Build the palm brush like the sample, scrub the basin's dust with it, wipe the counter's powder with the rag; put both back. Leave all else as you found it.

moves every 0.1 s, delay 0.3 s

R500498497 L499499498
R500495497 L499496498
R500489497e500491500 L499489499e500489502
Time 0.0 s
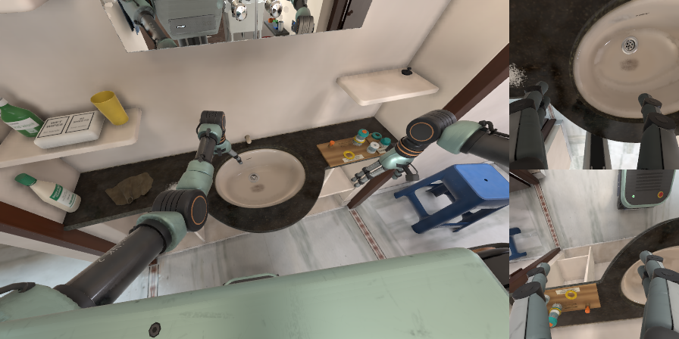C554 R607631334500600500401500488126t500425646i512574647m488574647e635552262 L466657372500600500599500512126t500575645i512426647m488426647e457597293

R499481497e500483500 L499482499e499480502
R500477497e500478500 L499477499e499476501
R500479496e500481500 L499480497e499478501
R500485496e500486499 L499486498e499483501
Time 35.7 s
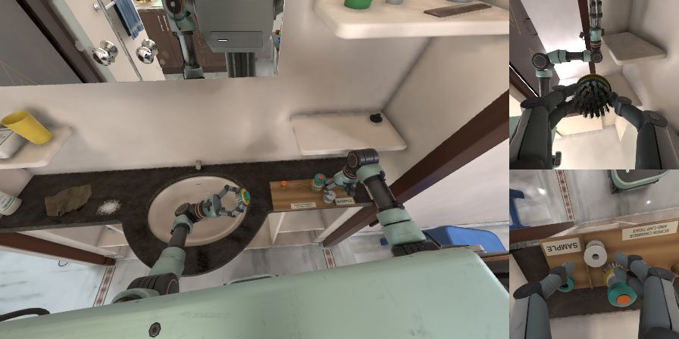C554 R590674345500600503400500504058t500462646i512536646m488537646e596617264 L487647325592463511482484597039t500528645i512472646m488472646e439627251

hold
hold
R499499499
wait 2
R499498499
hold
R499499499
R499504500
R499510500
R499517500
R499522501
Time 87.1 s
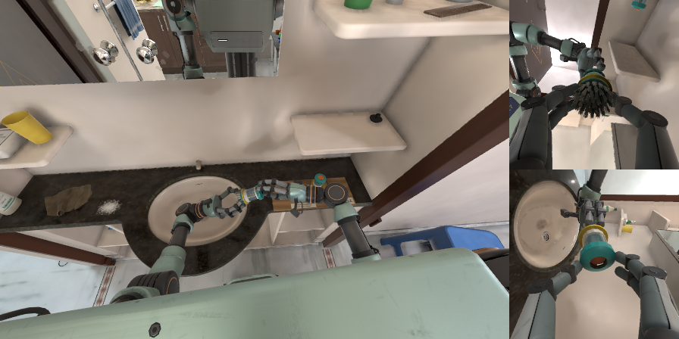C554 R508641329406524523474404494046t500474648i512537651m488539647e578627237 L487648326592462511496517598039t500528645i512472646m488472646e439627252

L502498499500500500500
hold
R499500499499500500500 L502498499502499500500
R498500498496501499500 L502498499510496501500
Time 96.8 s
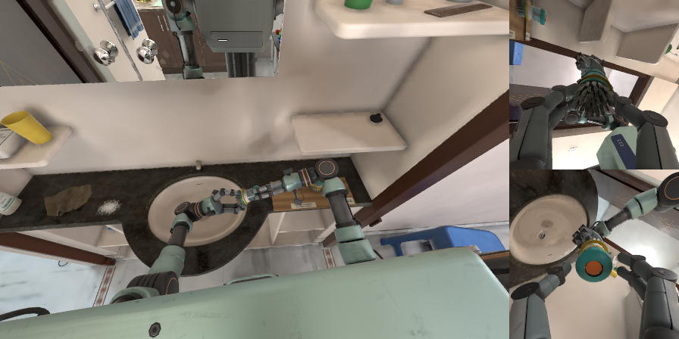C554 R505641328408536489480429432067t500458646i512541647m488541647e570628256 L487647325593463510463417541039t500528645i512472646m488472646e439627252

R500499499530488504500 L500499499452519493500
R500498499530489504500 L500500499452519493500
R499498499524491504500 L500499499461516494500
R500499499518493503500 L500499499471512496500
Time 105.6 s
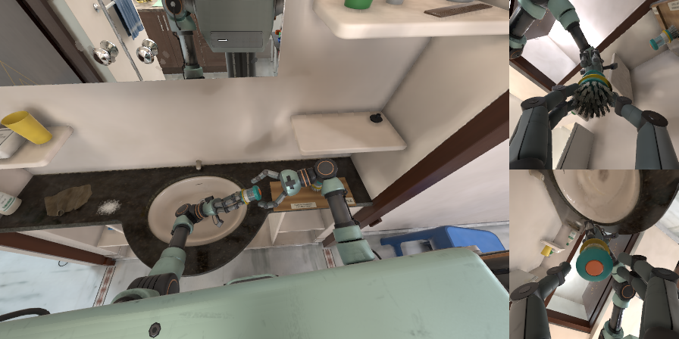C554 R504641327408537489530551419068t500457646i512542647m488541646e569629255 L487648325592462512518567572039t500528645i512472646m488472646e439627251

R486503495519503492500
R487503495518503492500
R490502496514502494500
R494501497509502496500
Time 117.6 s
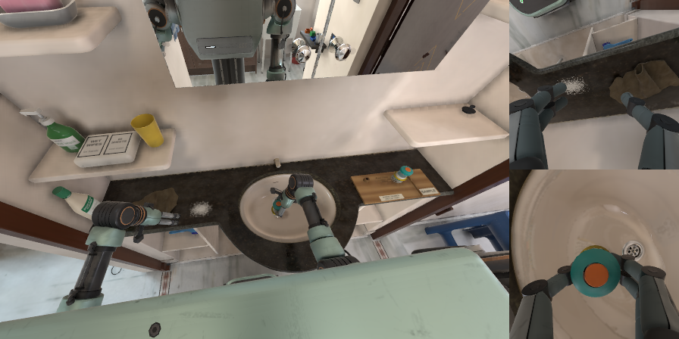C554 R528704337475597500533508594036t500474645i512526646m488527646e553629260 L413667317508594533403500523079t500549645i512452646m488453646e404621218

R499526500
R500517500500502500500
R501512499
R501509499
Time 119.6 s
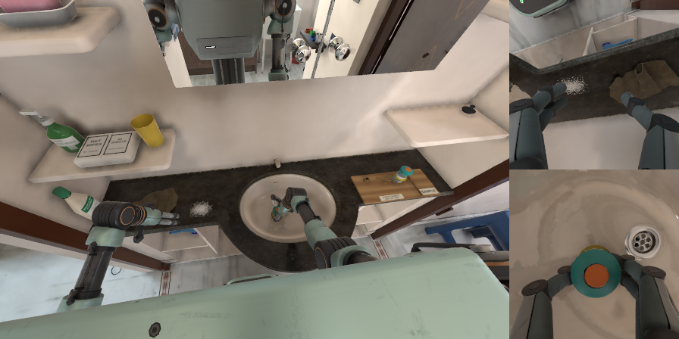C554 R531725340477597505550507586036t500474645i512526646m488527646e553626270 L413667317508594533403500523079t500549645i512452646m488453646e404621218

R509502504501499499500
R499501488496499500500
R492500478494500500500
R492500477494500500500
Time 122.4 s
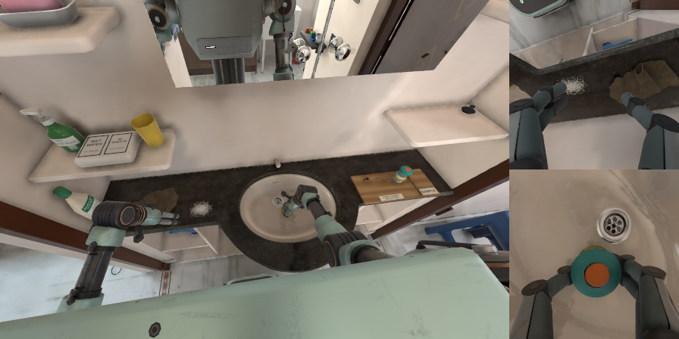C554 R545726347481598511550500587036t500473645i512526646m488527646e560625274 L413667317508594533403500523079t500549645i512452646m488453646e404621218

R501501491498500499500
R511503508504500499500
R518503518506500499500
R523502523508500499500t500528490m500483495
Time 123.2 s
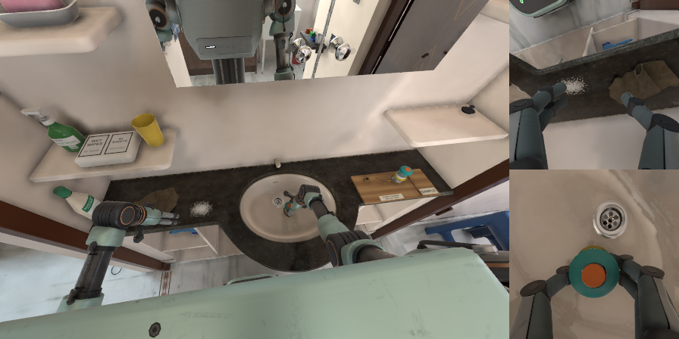C554 R549726348481597512550499586036t500472645i512525646m488525646e561625275 L413667317508594533403500523079t500549645i512452646m488453646e404621218

hold
R502496498
R503490498
R506482498
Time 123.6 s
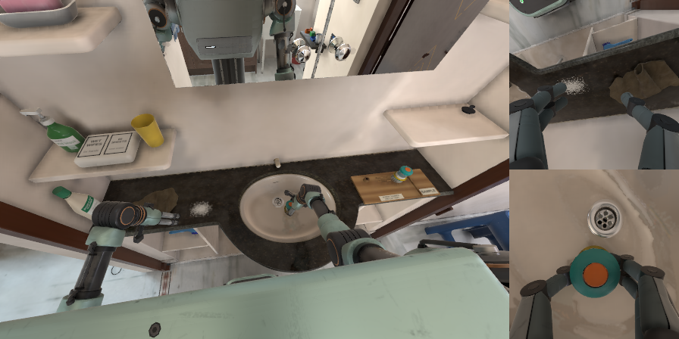C554 R549726349482598513550498587036t500472645i512525646m488525646e562624275 L413667317508594533403500523079t500549645i512452646m488453646e405621218

R509476496499500499500
R513473494498500498500
R516474493497500498500
R514480493497500499500
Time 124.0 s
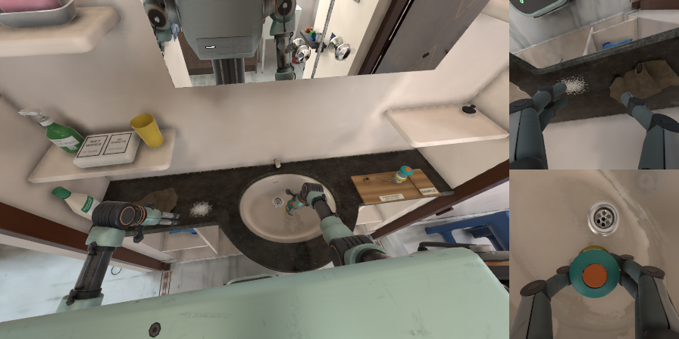C554 R551720347482598512550498587036t500472645i512525646m488525646e564626269 L413667316508594533403500523079t500549645i512452646m488453646e404621218

R509486495
R504493498499500500500
R502497499
hold
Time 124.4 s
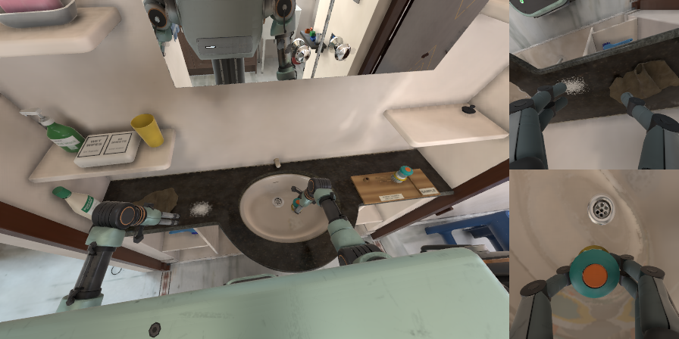C554 R556712345484598509550500587036t500472645i512525646m488525646e568627266 L413667317508594533403500523079t500549645i512452646m488453646e404621218

hold
hold
R497495498500497500500 L495501501501499499500t500491500i500509500m500509500
R492489496500494500500 L488503505502498499500t500487500i500512500m500512500
R484479493500488501500 L476508509503497497500i500512500m500512500
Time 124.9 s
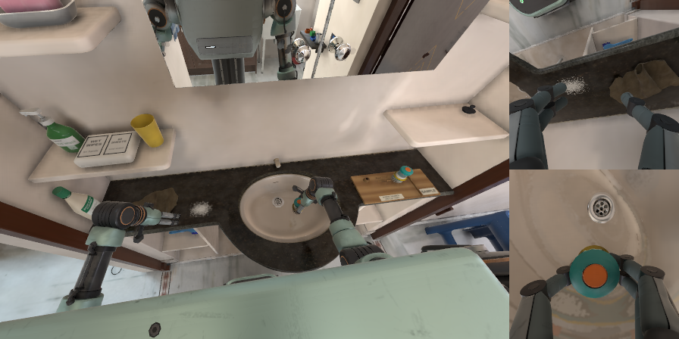C554 R557711345484598508550501587036t500472645i512525646m488525646e569627265 L413667316508594533403500523079t500549645i512452646m488453646e404621218

R477471490500483502500 L467511513504496496500t500489500i500512500m500512500
R471464489501479502500 L461512515505495495500t500489500i500512500m500512500
R469461488501478503500 L461512516506495495500t500489500i500511500m500511500
R469459488501477503500t500525492i500481494m500480493 L460513516506495495500t500494498i500505499m500505499
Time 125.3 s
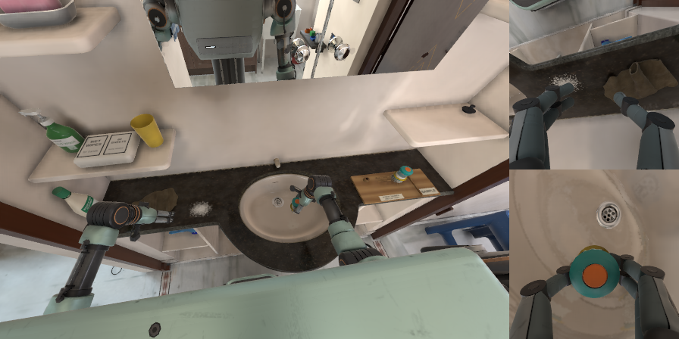C554 R552705343483598506538501592036t500472645i512525646m488525646e567627263 L406669320510593536402503520056t500537645i512464646m488464647e399619219

R469459488501477504500 L460513516505495496500t500497500i500502500m500502500
R474459489501480504500 L461512516505495496500t500495499i500503499m500504499
R481459492501485503500 L465511515505496496500t500488497i500509498m500509498
R489459495501491502500 L474508511504497497500t500499500i500501500m500501500
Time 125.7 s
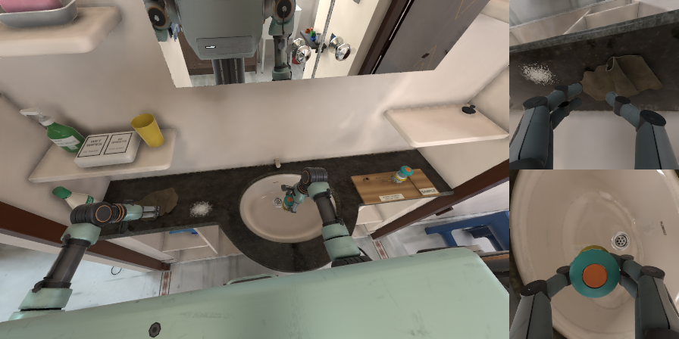C554 R539688338478597501507500600036t500472645i512525646m488525646e563629259 L389675327514589544401509513033t500525645i512475646m488475646e390613222

R496461498 L484505506502498498500t500494498i500505499m500505499
R500469499 L493502502501499499500t500506502i500497501m500497501
R501481499499500500500 Li500498501
R501491499
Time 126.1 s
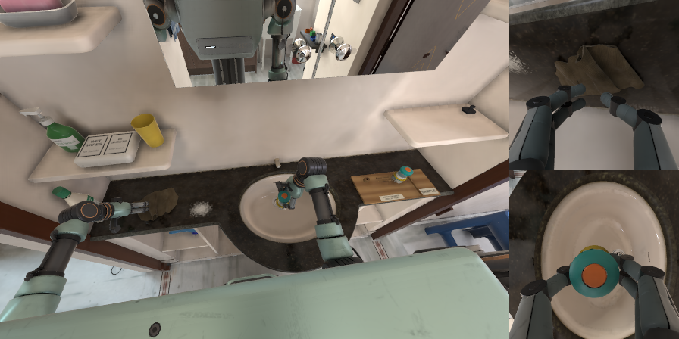C554 R532671336475597499488498599036t500472645i512525646m488525646e557629258 L376680334517585550401514509023t500519644i512479645m488480645e388612229

Lm500498501
R501499499
hold
hold
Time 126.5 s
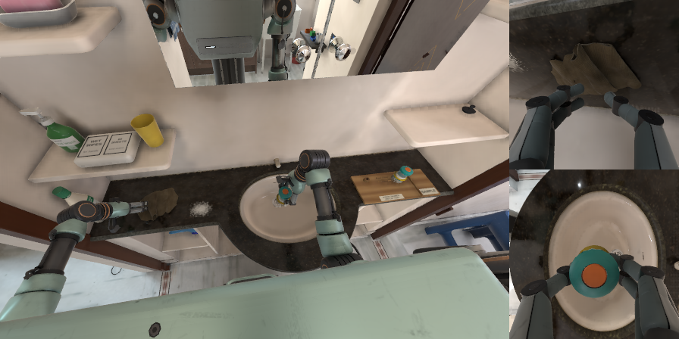C554 R532664336475597498488499599036t500472645i512525646m488525646e556629260 L375680334517585550401515508029t500524645i512478646m488478646e388612231

hold
hold
R502500499
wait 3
L502503502
L503508505
L505515509
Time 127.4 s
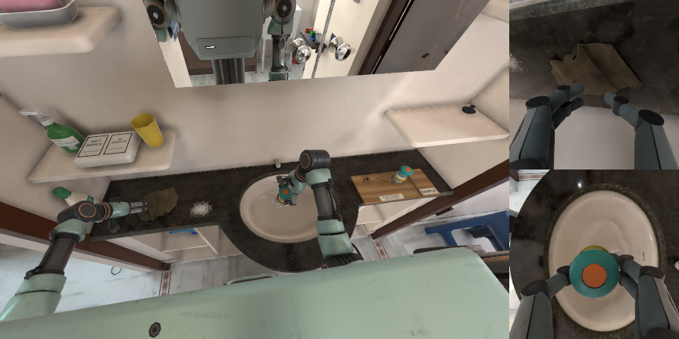C554 R532665336475597498488499599036t500472645i512525646m488525646e557629260 L375680334517585550401515508030t500524645i512478646m488477647e388612231

R501499500 L506520511
L506522512
L506521512
L504516509
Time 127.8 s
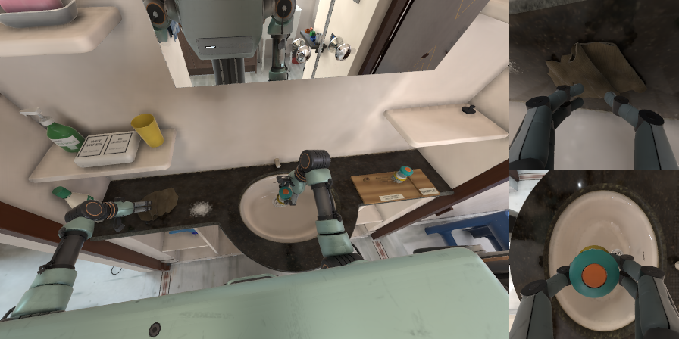C554 R532665336475597498488499599036t500472645i512525646m488525646e557629261 L377686338517585550401515508030t500524645i512478646m488477647e393615236

L503511506
L503508505
L503507504
hold
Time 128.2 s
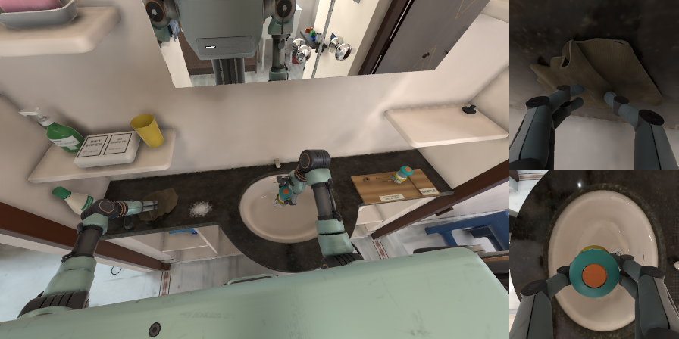C554 R532665336475597498488499599036t500472645i512525646m488525646e556629260 L378694342517585550401515508030t500524645i512478646m488477647e397617242

hold
Lt500502501
hold
Lt500503502
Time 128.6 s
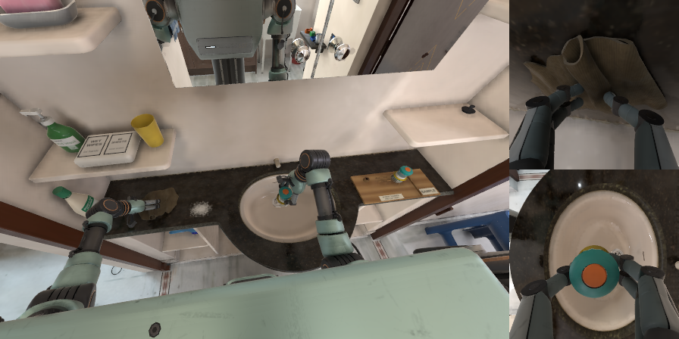C554 R532665336474597498488499599036t500472645i512525646m488525646e556629261 L378695344516585551401514508028t500523645i512478646m488477647e399618246

L502503498
L507503497
L514503496t500504502
L525504493t500503501
L535505489
L541505486
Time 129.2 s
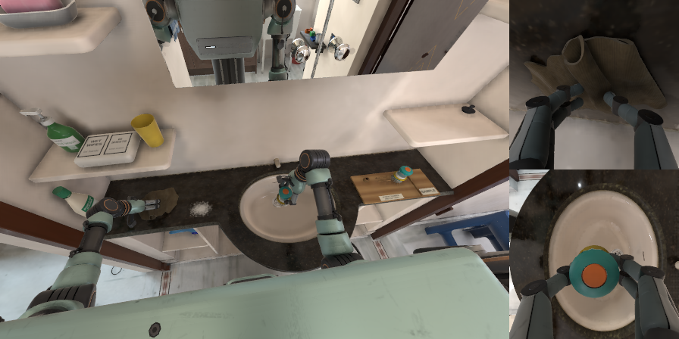C554 R532665336474597498488499599036t500472645i512525646m488525646e556629261 L379695344516585551401514508029t500524645i512478646m488477647e399618246

L545506486t500499500
L545506486t500498500
L544506486t500497500
L544506488
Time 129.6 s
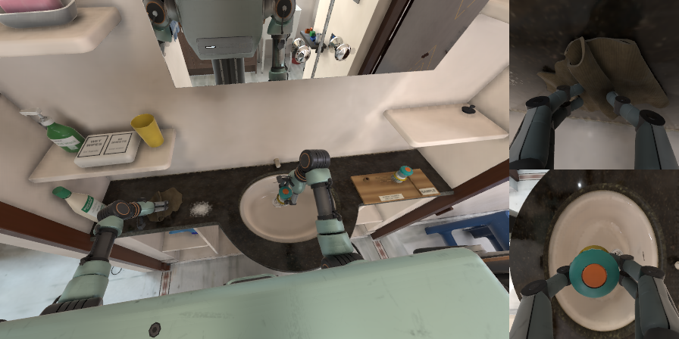C554 R532665336474597498488499599036t500472645i512525646m488525646e556629261 L391695341515585551401513508033t500527646i512478646m488477647e404622238

L543506490t500497500
L542506494
L540506497
L541506499t500498500
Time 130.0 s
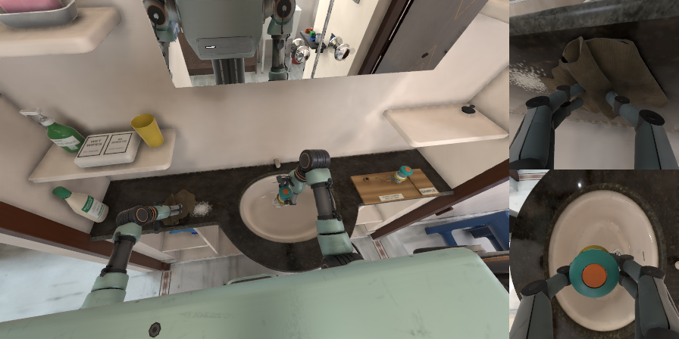C554 R532665336474597498488499599036t500472645i512525646m488525646e556629261 L408695337515584551401513509031t500526646i512478646m488477647e414626231

L539505499
L539505500
L539505500t500499500
L539505500
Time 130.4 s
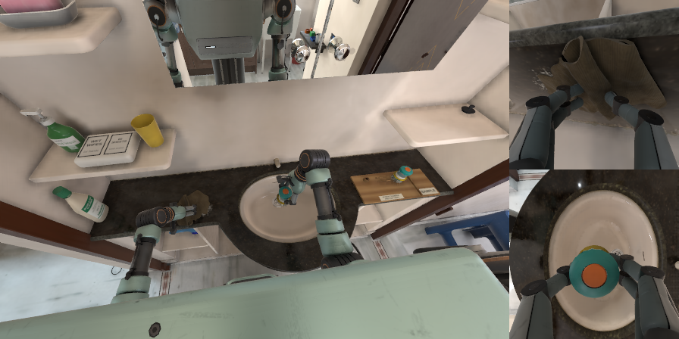C554 R532665336474597498488499599036t500472645i512525646m488525646e556629261 L424695337515584551401513508030t500524646i512478646m488477647e426629230

L536505500
L529505499t500501501
L520505498
L510505497
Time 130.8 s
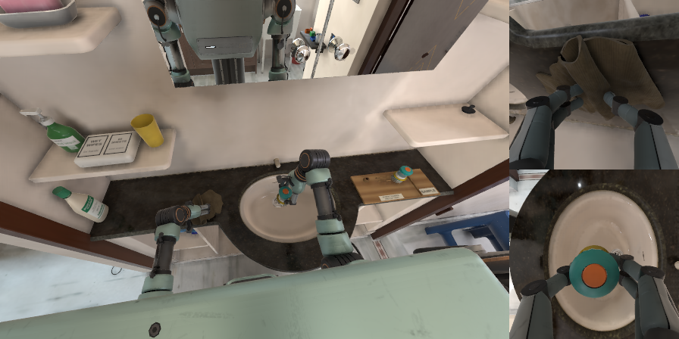C554 R532665336474597498488499599036t500472645i512525646m488525646e556629261 L440695337516585551401513508028t500523645i512478646m488477647e440630230

L503505497t500501501
Rt500524492i500481493m500479492 L495505496
L488505496t500502501
L476505495
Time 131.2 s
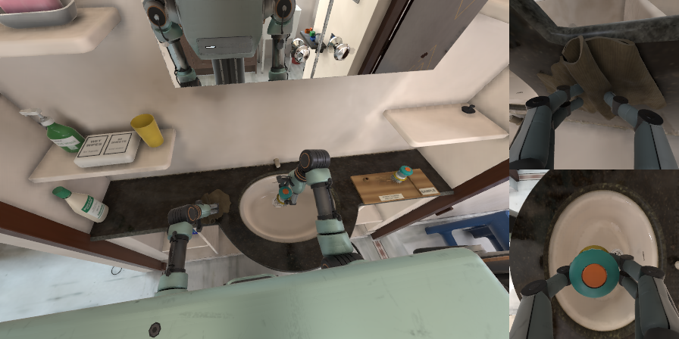C554 R532665336474597498488499599036t500472645i512525646m488525646e556629261 L448695338516584551401513508029t500523645i512478646m488477647e447630231

L466504494t500506502
L460504493t500508502
L458504494t500509502
L459504494t500510502
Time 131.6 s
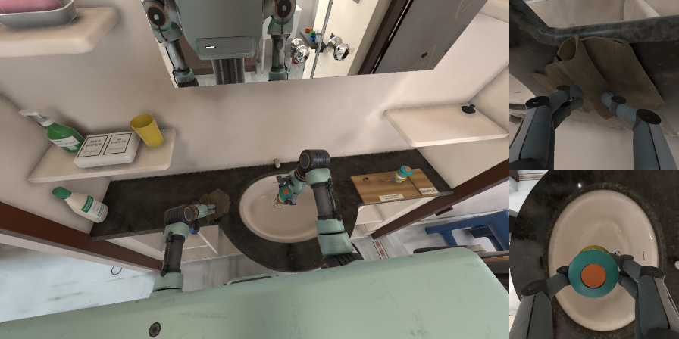C554 R531665336474597498488499599036t500472646i512524646m488525646e556629261 L443695338516584551401514508025t500519644i512477646m488477647e442630230

L465504495t500510502
L491504498t500510502
L519504502t500510503
L535505504t500508502
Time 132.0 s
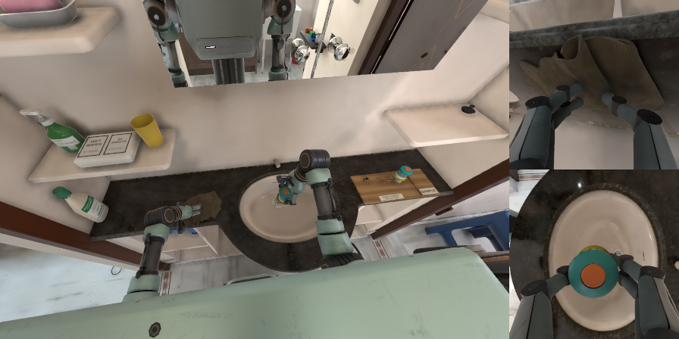C554 R532665336474597498488499599036t500472646i512524646m488525646e556629261 L426695337517584551401514509027t500521644i512477646m488477647e425629230

L540506505t500498500i500501500m500502499
L541507504t500489498i500504499m500505499
L540507504t500483496i500508498m500509498
L531506502t500482495i500510497m500511497
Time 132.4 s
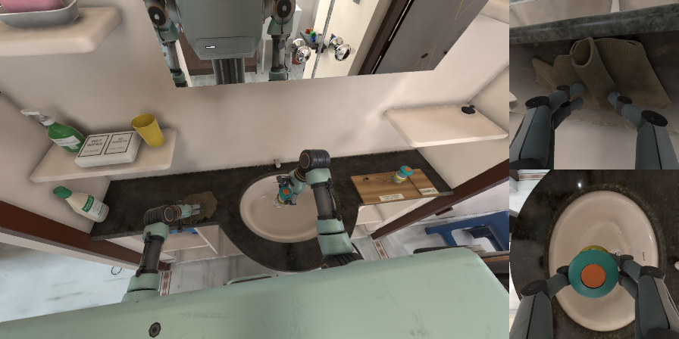C554 R532665336475597498488499599036t500472646i512524646m488525646e556629262 L432695339515584551401513508038t500532646i512477646m488477647e435630232

L521504501t500491498i500506499m500507498
L511502499t500498501i500499502m500503500
Lt500502502i500495504m500500501
L501502498t500503502
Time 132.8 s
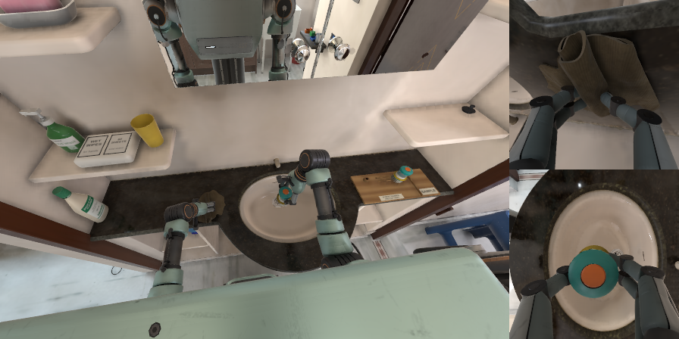C554 R532665336474597498488499599036t500472646i512524646m488525646e556629261 L446696340516585551401514508008t500513642i512490642m488486644e446630233

R500499499 Lt500503502i500494504m500499501
Lt500503502m500499501
Lm500499501
L499503498
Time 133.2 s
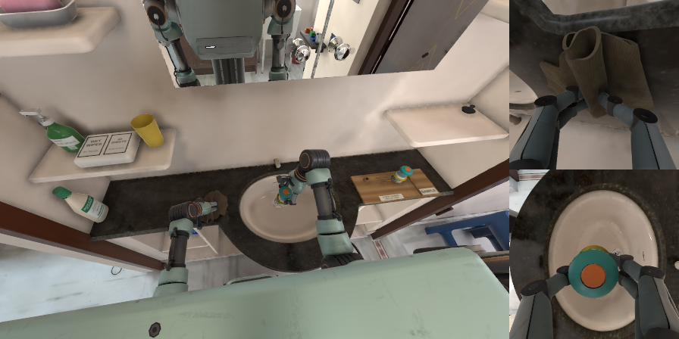C554 R532665336474597498488499599036t500472646i512524646m488525646e556629261 L448696341517585550401514508007t500513643i512491642m488487645e447630234

L494503497t500503501
L486503496
L473504494
L463504493t500502501
L457505492
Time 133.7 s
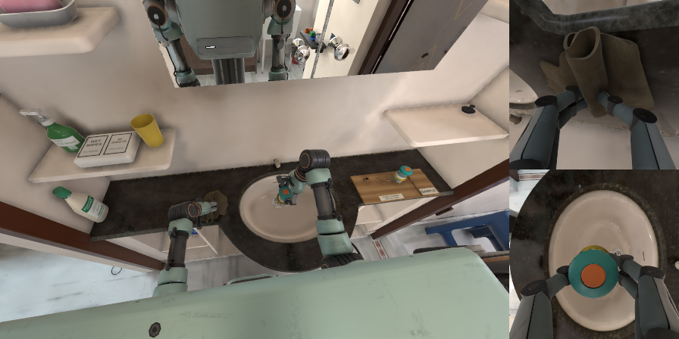C554 R532665336474597498488499599036t500472646i512524646m488525646e556629261 L447695341517585550401515508010t500514644i512489644m488486646e446630234

L456505491
L456505491
L456505491i500506499
L456505493
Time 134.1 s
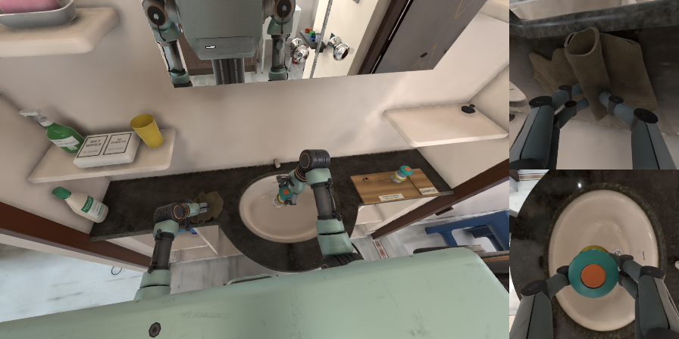C554 R531665336474597498488499599036t500472646i512524646m488525646e556629261 L435695339518584551402516508016t500516644i512479647m488486646e434630232

L454505496
L452505500
L451505504
L449505506
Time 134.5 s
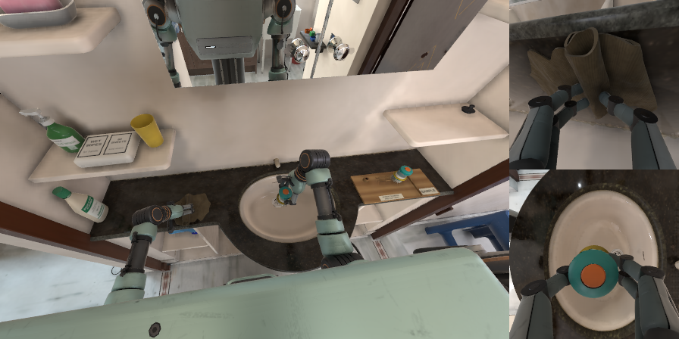C554 R531665336474597498488499599036t500472646i512524646m488525646e556629261 L415695338518584551402516508017t500516644i512478648m488486646e416627232

L450505506t500502501
L452505506
L454505506
L464505504
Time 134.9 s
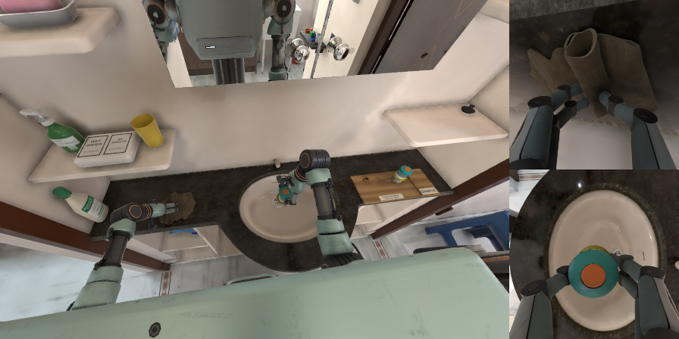C554 R532665336474597498488499599036t500472646i512524646m488525646e556629261 L399695340518584551402516509017t500516644i512477648m488486646e407624237

L475505501
L487505499
L493505497
hold
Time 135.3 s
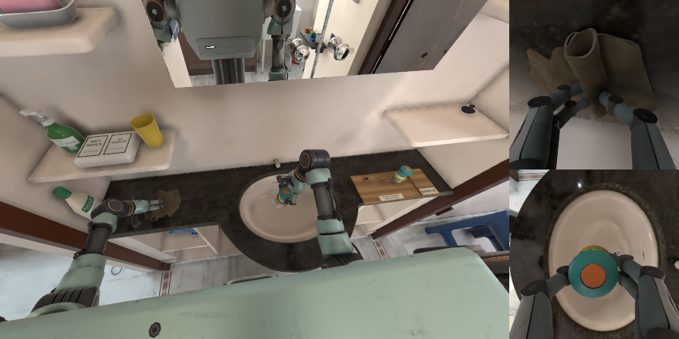C554 R532665336474597498488499599036t500472646i512524646m488525646e556629261 L382695344518584551402516508017t500516645i512477648m488486646e399619245

hold
L497499497
L496493495
L496484493
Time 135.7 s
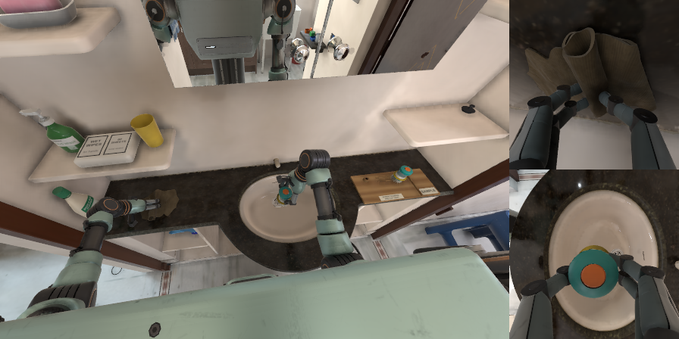C554 R531665336474597498488499599036t500472646i512524646m488525646e556629261 L379695344518584551402516508017t500516645i512477648m488486646e398618247

L497477489
L497473482t500503500i500496500m500495501
L498473476t500507500i500493500m500491501
L506474474499501501500i500493500
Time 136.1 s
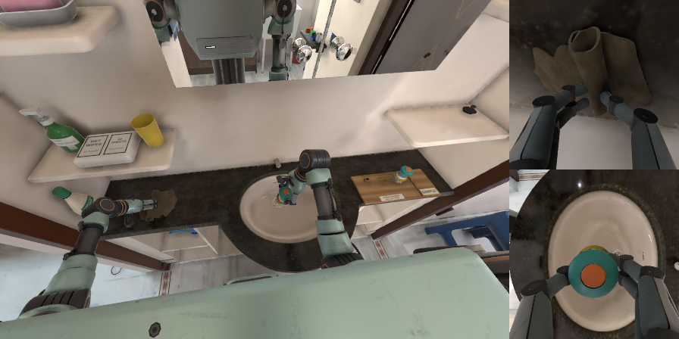C554 R532665336475597498488499599036t500472646i512524646m488525646e557629260 L378691342517585550401515508015t500517645i512484647m488486646e398617243

L518477476498503503500m500495500
L532478477496504505500
L544480478494505506500
L550481479494506506500
